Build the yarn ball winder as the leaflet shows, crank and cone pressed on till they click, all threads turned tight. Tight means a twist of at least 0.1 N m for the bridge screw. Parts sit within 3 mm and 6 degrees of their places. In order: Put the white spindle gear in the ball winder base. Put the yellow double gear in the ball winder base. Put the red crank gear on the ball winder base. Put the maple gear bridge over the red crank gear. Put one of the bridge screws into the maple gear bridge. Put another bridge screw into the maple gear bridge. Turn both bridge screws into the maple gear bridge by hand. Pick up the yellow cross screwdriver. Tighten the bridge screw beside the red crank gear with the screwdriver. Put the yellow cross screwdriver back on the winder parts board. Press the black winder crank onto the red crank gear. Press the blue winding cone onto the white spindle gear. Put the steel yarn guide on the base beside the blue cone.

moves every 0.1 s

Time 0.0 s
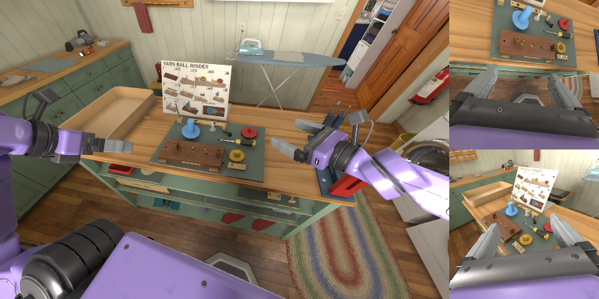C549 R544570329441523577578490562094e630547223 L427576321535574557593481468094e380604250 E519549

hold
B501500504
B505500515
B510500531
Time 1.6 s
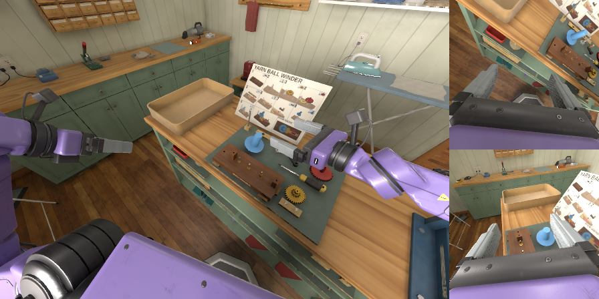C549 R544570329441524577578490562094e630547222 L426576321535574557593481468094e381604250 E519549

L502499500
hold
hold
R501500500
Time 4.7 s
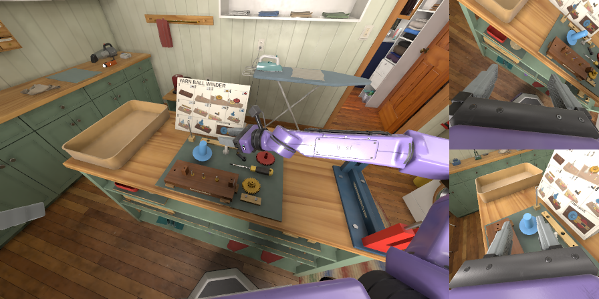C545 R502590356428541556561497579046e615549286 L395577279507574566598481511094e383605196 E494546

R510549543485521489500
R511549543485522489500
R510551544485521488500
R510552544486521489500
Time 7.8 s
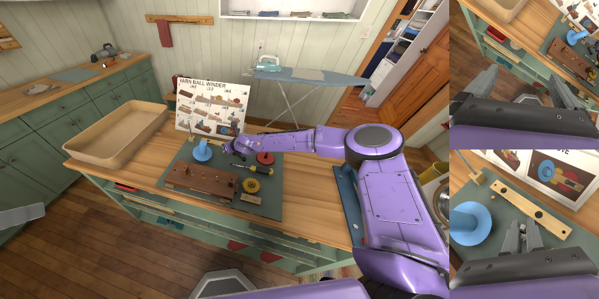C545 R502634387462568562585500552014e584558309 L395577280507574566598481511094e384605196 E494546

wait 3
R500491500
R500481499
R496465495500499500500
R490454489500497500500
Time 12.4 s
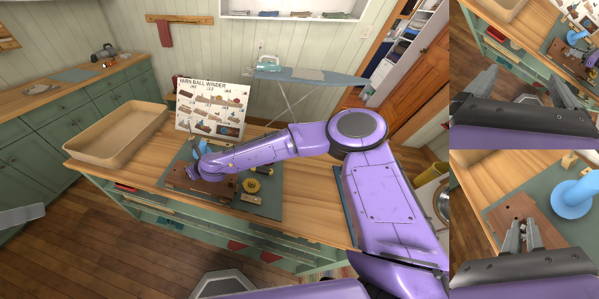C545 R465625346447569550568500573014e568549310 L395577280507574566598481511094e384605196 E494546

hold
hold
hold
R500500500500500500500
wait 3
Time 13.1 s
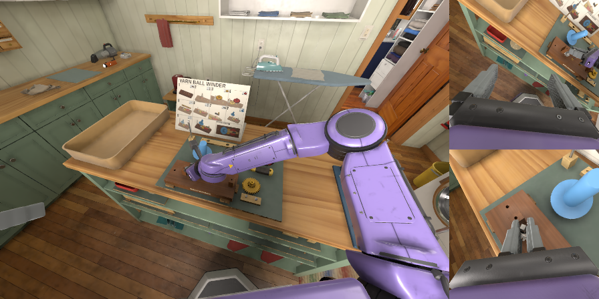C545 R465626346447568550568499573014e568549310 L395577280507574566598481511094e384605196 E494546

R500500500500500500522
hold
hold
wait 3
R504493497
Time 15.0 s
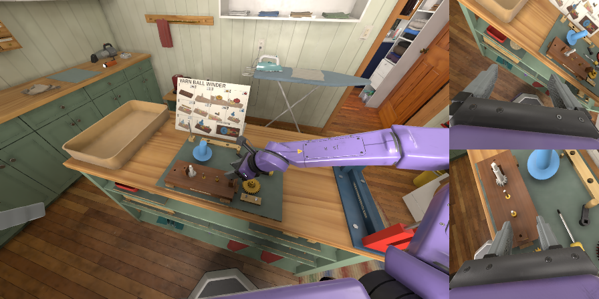C545 R510618337443576531546498589045e610541287 L395577280507574567598481511094e384605196 E494546

R567512490496486496500
R558513491497489497500
R548514493498491498500
R533515496
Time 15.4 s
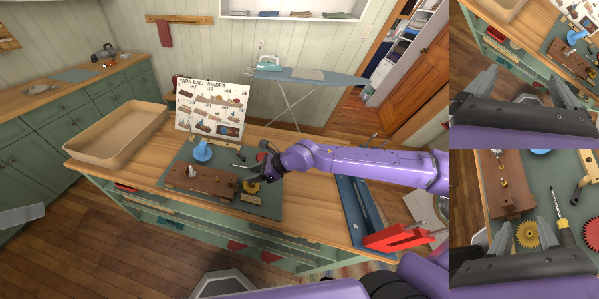C545 R528622334442578522535499594045e624553275 L395577280507574567598481511094e383605196 E494546

R520515498499497499500
R510512500
hold
hold
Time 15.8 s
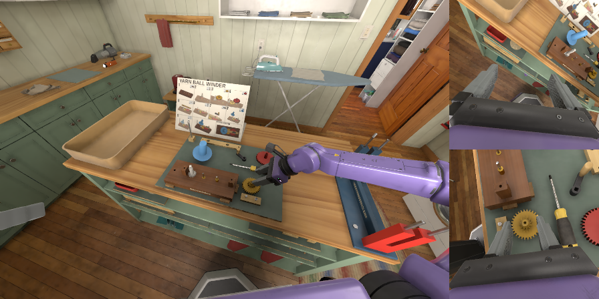C545 R533626334442579520533500595045e627557272 L395577279507574566598481511094e383605196 E494546

hold
hold
R496506501
R492512502
R488519503
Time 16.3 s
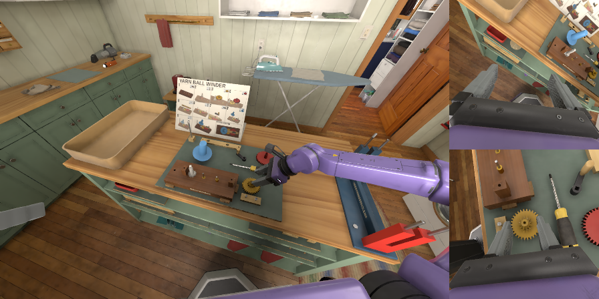C545 R532627335442579520532500595045e626556274 L395577280507574566598481511094e383605196 E494546

R487522503
R488521503
R490517503
R494511502500499501500
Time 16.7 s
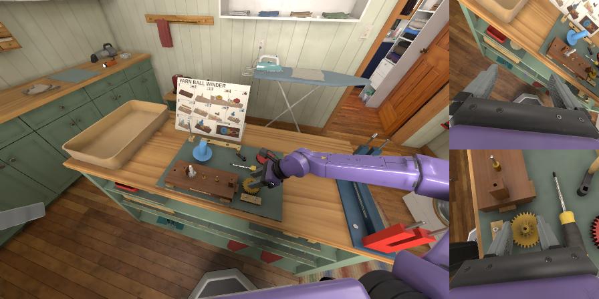C545 R529633335442579520533500595045e622555279 L395577279507574566598481511094e384605195 E494546

hold
hold
R500501500500500500500
R500500500
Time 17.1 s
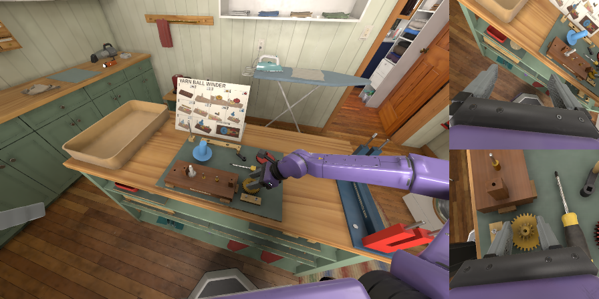C545 R528635336442579519532500595045e622555281 L395577280507574566598481511094e384605196 E494546

R500500500500500500460
R500500500500500500460
R500500500500500500469
hold
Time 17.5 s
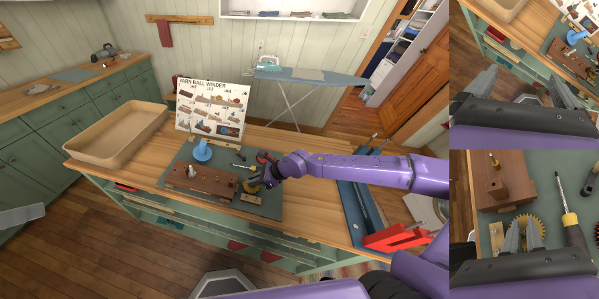C545 R528635336442579519532500595015e622555281 L395577280507574566598481511094e384605196 E494546

hold
hold
R500490500
R499478500500501500500
R494461501500502500500
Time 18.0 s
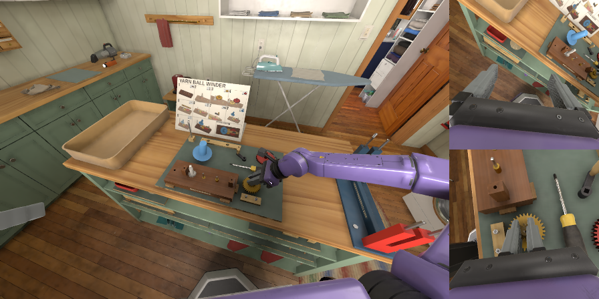C545 R528632336442579520532500595015e622555280 L395577279507574566598481511094e384605195 E494546

R486448502500504500500
R471444504500506500500
R457447506500508500500
R443456508500509499500
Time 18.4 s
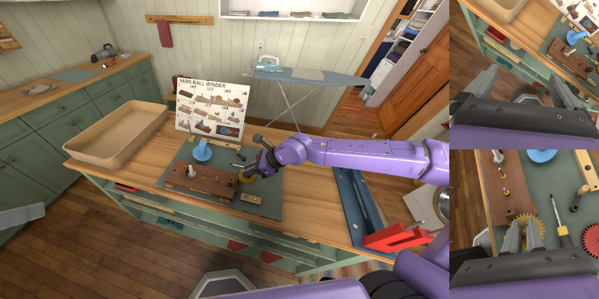C545 R520616337443579523538500593015e619548280 L395577280507574567598481511094e383605196 E494546

R434465510500510500500e443451530
R428475510500511500500e433453531
R425483509501511501500e426458529
R425490508501510501500e424467526
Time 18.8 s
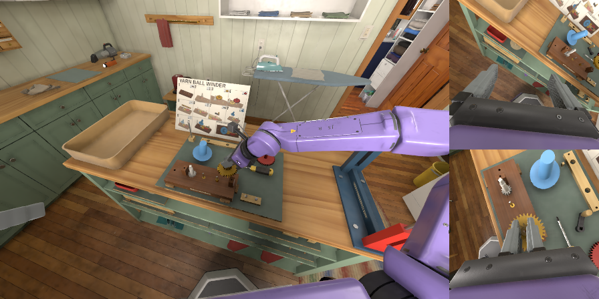C545 R499608340447580529548500588015e601534289 L395577279507574566598481511094e383605196 E494546

R428497508501508501500e425475523
R437504507500506501500
R448511506500505501500
R465519504
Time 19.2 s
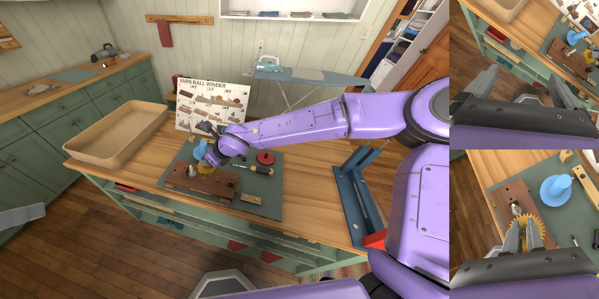C545 R481609342449580532554501584015e580528296 L395578279507574566598481511094e384605195 E494546

R480527502
R492528501
R498526501
R500518500
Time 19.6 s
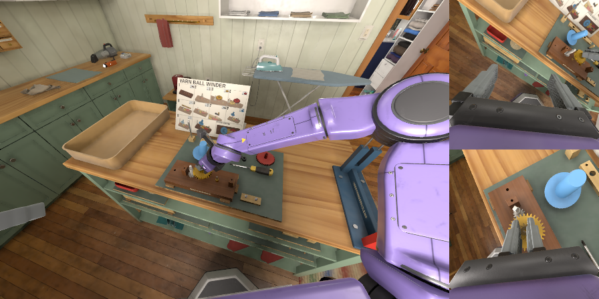C545 R477617342449579533555501584015e572529298 L395578279507574566598481511094e384605195 E494546

hold
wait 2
R501500500
hold
hold
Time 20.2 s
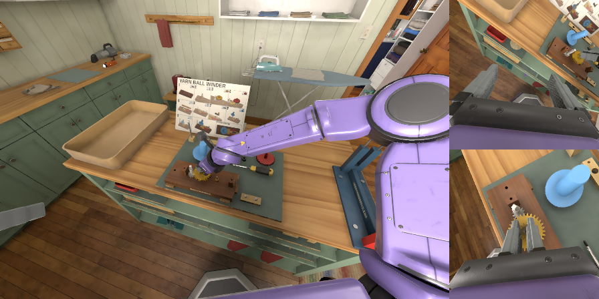C545 R477619342449579533555501584015e571529299 L395578279507574566598481511094e384605195 E494546

hold
R500500500
R500501501
R500503501
R500505501
R500506500501500500500
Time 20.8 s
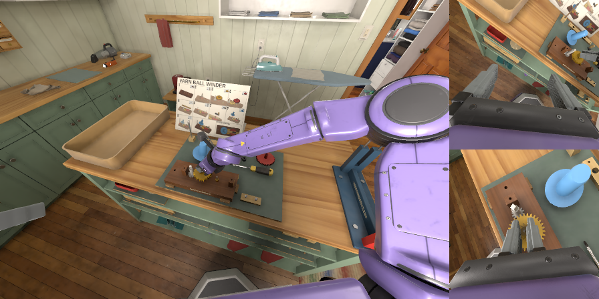C545 R477620343449579533554501584015e570530299 L395578280507574566598481511094e384605195 E494546

R500507500
R500508500
R500508500
R500508500
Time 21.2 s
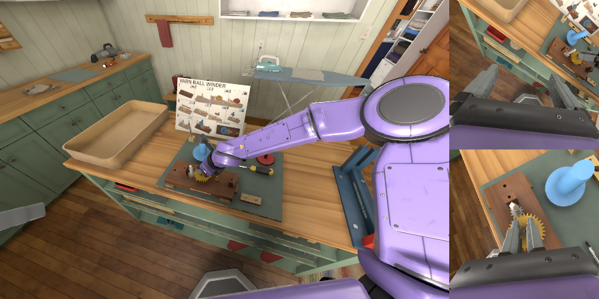C545 R477622343449579533555500584015e569530300 L395578280507574566598481511094e384605196 E494546

R500508500
R500507500e494501501
R500507500e495501501
R500507500e495501501
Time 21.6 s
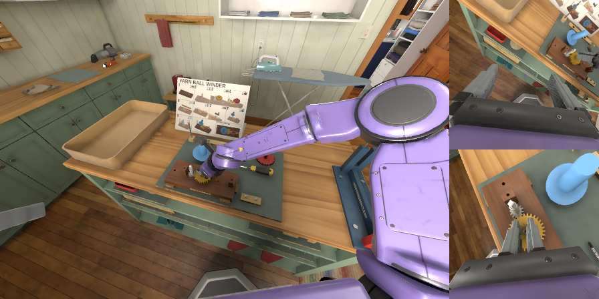C545 R477624343449579533555500584015e568530300 L395578280507574566598481511094e384605196 E494546

R500507500e496502501
R500508500e496502502
R500508500
R500506500
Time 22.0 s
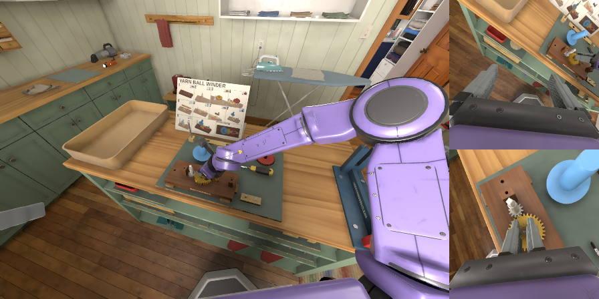C545 R477627342449579533554500584015e566531300 L395577280507574566598481511094e384605196 E494546

R500504500
hold
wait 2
R500500500
hold
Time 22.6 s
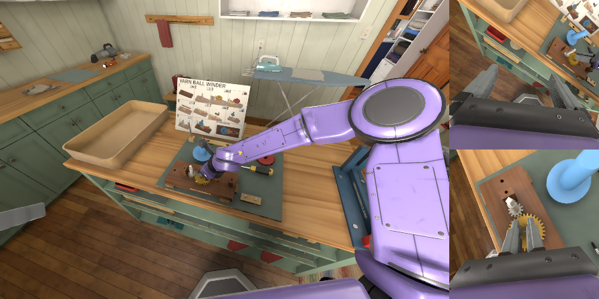C545 R477627343449579534555500584015e566531301 L395578280507574566598481511094e384605196 E494546

hold
hold
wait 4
R500500500500500500522
hold
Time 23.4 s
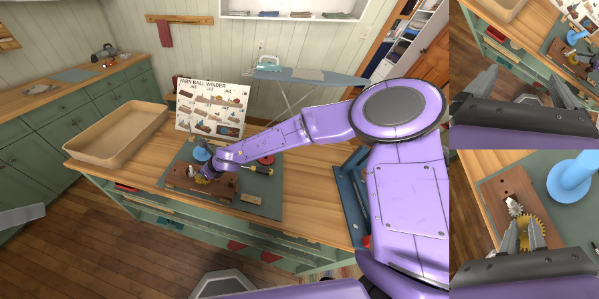C545 R477627342449579533554500584035e566531301 L395578280507574566598481511094e384605195 E494546

hold
hold
R504493498
R509486496
R521479498500501500500
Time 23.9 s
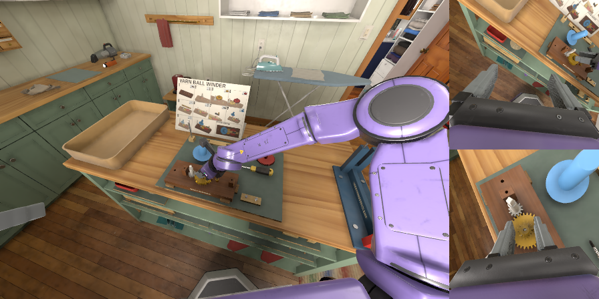C545 R478625342449579534555500584037e567530300 L395578279507574566598481511094e384605195 E494546

R533477501500503500509
R548480508500507500500
R559485515500511500500e543489479
R566489520501515501500
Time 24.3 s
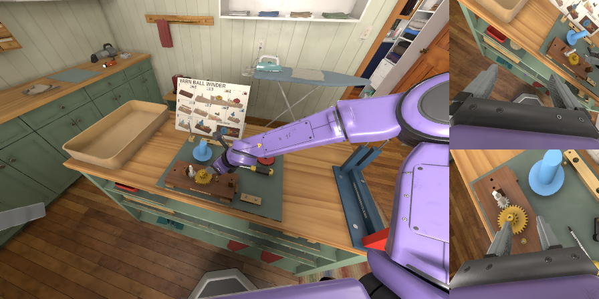C545 R492619345451579537560500580046e578527295 L395578280507574566598481511094e384605195 E494546

R570493524501517501500
R571496526501519501500
R572499527501520501500
R573501528501521501500
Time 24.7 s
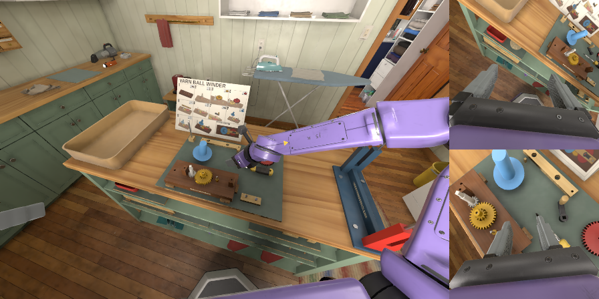C545 R512618352458578547574500567046e590525289 L395577280507574567598481511094e384605196 E494546

R573502529502522501500
R573503529502521501500
R572505529502520501500e528508485
R570507529501518500500e524509488
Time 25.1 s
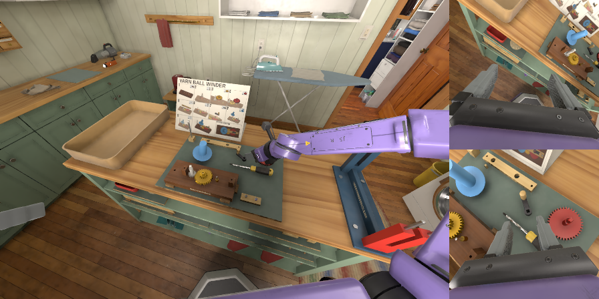C545 R534619361467576556586500550046e601528284 L395577280507574567598481511094e384605196 E494546

R566508529501516500500e520509491
R558510527501513500500e516511495
R548513523501510500500
R533514518
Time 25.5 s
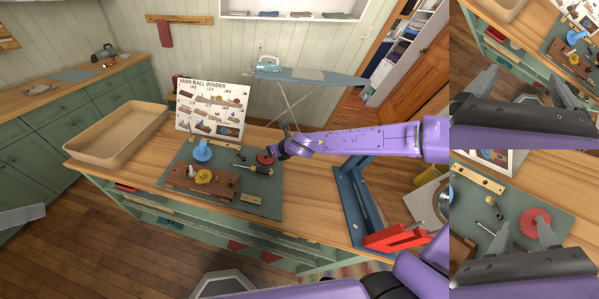C545 R551622369475576560592500538046e607531282 L395578280507574566598481511094e384606195 E494546

R520514514
R509510509
R504506505500501500500
hold
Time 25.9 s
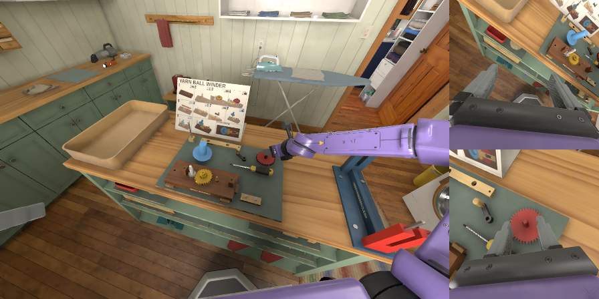C545 R554625371476576561593500537046e608534283 L395578279507574566598481511094e384606195 E494546

hold
hold
R499506502
R498512505
R497519508
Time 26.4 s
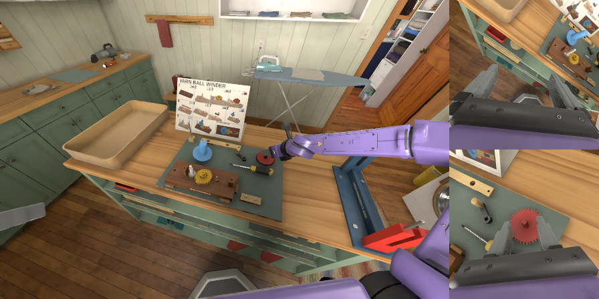C545 R554627372476576561593500536046e608535284 L395578280507574567598481511094e384605196 E494546

R496522510
R496524510
R496523510
R497520508
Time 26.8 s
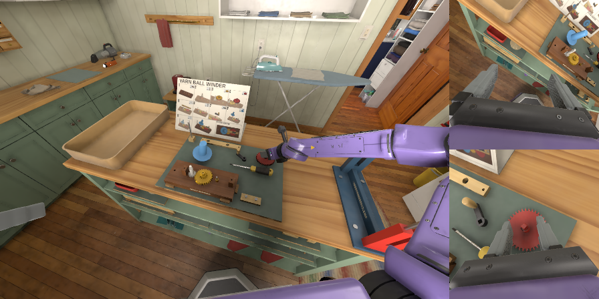C545 R553634375476576561593500536046e607540289 L395578279507574566598481511094e384605195 E494546

R498516506
R498510504
hold
hold
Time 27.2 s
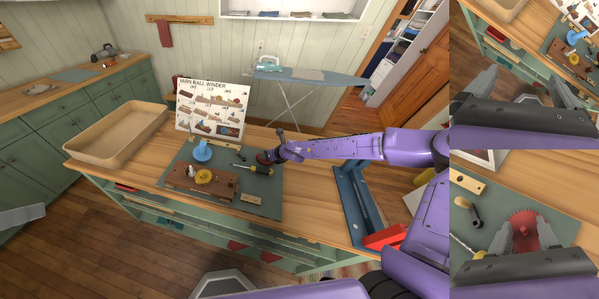C545 R552637376476576561593500536046e607544291 L395578279507574566598481511094e384605195 E494546

hold
hold
R500500500500500500460
R500500500500500500460
R500500500500500500472
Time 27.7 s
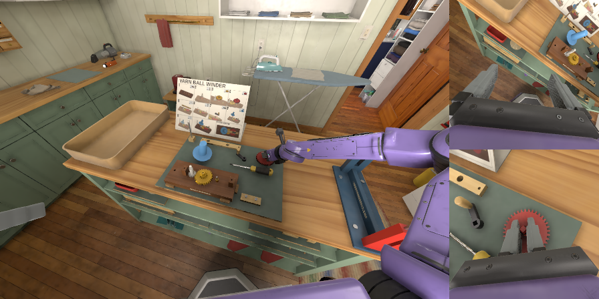C545 R552637376476576561593500536015e607544292 L395578280507574566598481511094e384605195 E494546

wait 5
R500490500
R499479499
R493464495500498500500
R484454489500497500500
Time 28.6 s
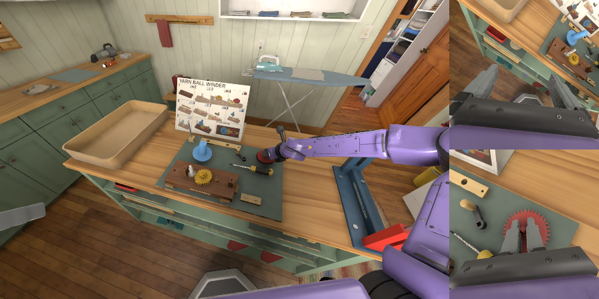C545 R552633376476576561593500537015e606540290 L395578279507574566598481511094e384605195 E494546

R470452481500495499500
R457456473500493499500e483465484
R447464467500491499500e482471488
R441472463500490500500e482477492
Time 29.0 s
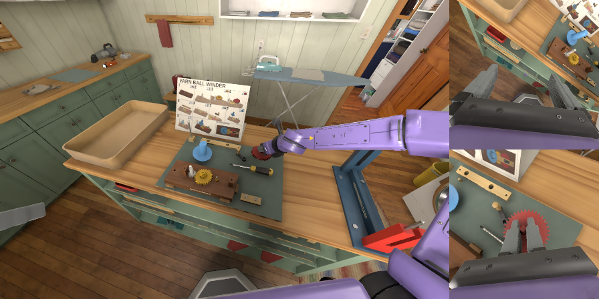C545 R541619370473576559591500542015e601530285 L395578280507574566598481511094e384605195 E494546

R437480461500489500500e481482496
R435485459500488500500e480486501
R434489459500488500500e477489504
R434493458500489501500e475491508
